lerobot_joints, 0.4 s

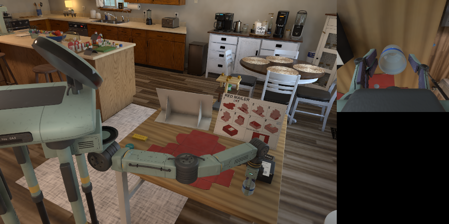R joints 36 92 -91 49 -88 91 -124, 897 -140 51, 0 0 -100, -69 -72 0, 80. Torso joints 616. Base. Camera 269 -843 927, 24 85 -48, 96 -26 2
{"j1.pos": 36.1, "j2.pos": 92.5, "j3.pos": -91.1, "j4.pos": 48.8, "j5.pos": -87.7, "j6.pos": 90.8, "j7.pos": -123.6, "grip.pos": 66, "t1.pos": 616.5, "forward.pos": 0.0, "left.pos": 0.0, "turn_left.pos": 0.0}

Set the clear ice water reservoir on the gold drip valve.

{"j1.pos": 35.8, "j2.pos": 92.4, "j3.pos": -90.9, "j4.pos": 47.9, "j5.pos": -87.4, "j6.pos": 90.9, "j7.pos": -124.1, "grip.pos": 40, "t1.pos": 616.4, "forward.pos": -0.2, "left.pos": 0.1, "turn_left.pos": 0.0}
